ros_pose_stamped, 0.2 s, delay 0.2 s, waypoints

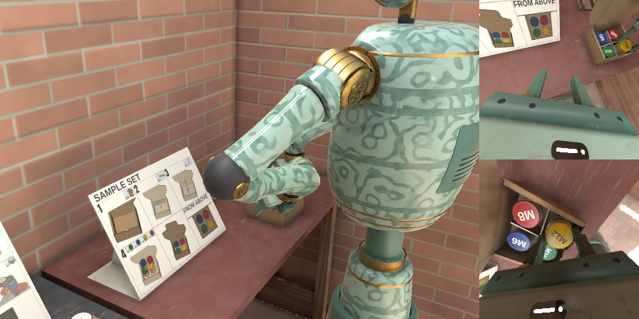R 418 -106 78, 3 -2 -100, -56 -83 0, 53. L 262 196 182, 67 -15 -72, -23 -97 0, 47. Base. Camera -507 1050 784, 67 -65 -37, -69 -72 1
right_pose: {position: {x: 0.4179, y: -0.1065, z: 0.0782}, orientation: {x: 0.956, y: -0.293, z: 0.016, w: 0.003}}
right_gripper: {position: 0.0526}
left_pose: {position: {x: 0.2624, y: 0.1963, z: 0.1818}, orientation: {x: 0.922, y: -0.107, z: 0.369, w: 0.041}}
left_gripper: {position: 0.0470}
base: {forward: 0.0000, left: 0.0000, turn_left: 0.000}

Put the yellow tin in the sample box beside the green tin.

right_pose: {position: {x: 0.4252, y: -0.0957, z: 0.0750}, orientation: {x: 0.955, y: -0.295, z: 0.015, w: 0.006}}
right_gripper: {position: 0.0424}
left_pose: {position: {x: 0.2622, y: 0.1961, z: 0.1819}, orientation: {x: 0.923, y: -0.100, z: 0.371, w: 0.037}}
base: {forward: -0.0001, left: 0.0001, turn_left: 0.000}
